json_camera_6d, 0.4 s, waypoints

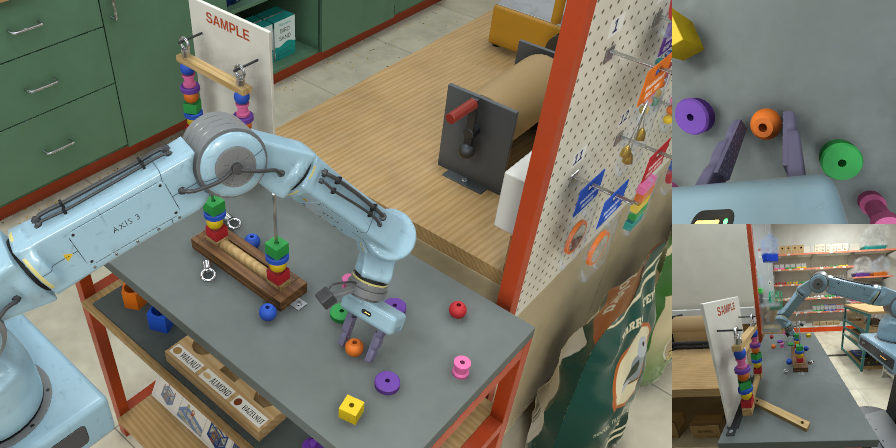R 19 197 1229, -32 91 26, -78 -41 47, 45. Camera 963, 2 -76 -65
{"arm": {"position": [0.019, 0.197, 1.229], "rotation": [-0.530, 0.054, -0.846, -0.784, -0.411, 0.465], "gripper": 0.045}}

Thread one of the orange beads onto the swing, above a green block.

{"arm": {"position": [0.019, 0.197, 1.229], "rotation": [-0.530, 0.055, -0.846, -0.784, -0.411, 0.465], "gripper": 0.004}}
